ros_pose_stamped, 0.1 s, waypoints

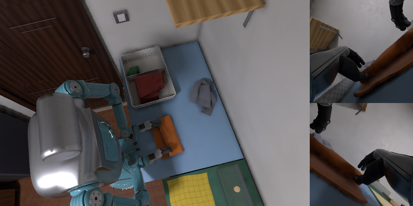R 410 -108 846, 80 0 -60, 60 0 80, 26, tips 15 26 124, 21 67 125, 4 68 125. L 407 69 845, 80 0 -60, -60 0 -80, 26, tips 15 -26 124, 21 -67 125, 4 -67 125. Base. Camera 367 -256 2044, 5 37 -93, 95 -32 -7
right_pose: {position: {x: 0.4099, y: -0.1085, z: 0.8463}, orientation: {x: 0.633, y: 0.633, z: 0.317, w: 0.314}}
right_gripper: {position: 0.0264}
right_thumb: {thumb_x: 0.0148, thumb_y: 0.0260, thumb_z: 0.1242}
right_index: {index_x: 0.0208, index_y: 0.0670, index_z: 0.1253}
right_middle: {middle_x: 0.0043, middle_y: 0.0677, middle_z: 0.1248}
left_pose: {position: {x: 0.4066, y: 0.0692, z: 0.8455}, orientation: {x: -0.634, y: 0.633, z: -0.314, w: 0.315}}
left_gripper: {position: 0.0263}
left_thumb: {thumb_x: 0.0153, thumb_y: -0.0260, thumb_z: 0.1244}
left_index: {index_x: 0.0210, index_y: -0.0674, index_z: 0.1253}
left_middle: {middle_x: 0.0040, middle_y: -0.0673, middle_z: 0.1251}
base: {forward: 0.0000, left: 0.0000, turn_left: 0.000}

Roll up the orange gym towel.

right_pose: {position: {x: 0.4102, y: -0.1086, z: 0.8526}, orientation: {x: 0.640, y: 0.640, z: 0.303, w: 0.300}}
right_gripper: {position: 0.0317}
right_thumb: {thumb_x: 0.0148, thumb_y: 0.0215, thumb_z: 0.1242}
right_index: {index_x: 0.0208, index_y: 0.0720, index_z: 0.1253}
right_middle: {middle_x: 0.0043, middle_y: 0.0722, middle_z: 0.1248}
left_pose: {position: {x: 0.4074, y: 0.0695, z: 0.8518}, orientation: {x: -0.643, y: 0.636, z: -0.299, w: 0.303}}
left_gripper: {position: 0.0304}
left_thumb: {thumb_x: 0.0153, thumb_y: -0.0221, thumb_z: 0.1244}
left_index: {index_x: 0.0210, index_y: -0.0714, index_z: 0.1253}
left_middle: {middle_x: 0.0040, middle_y: -0.0718, middle_z: 0.1251}
base: {forward: -0.0005, left: 0.0000, turn_left: 0.000}
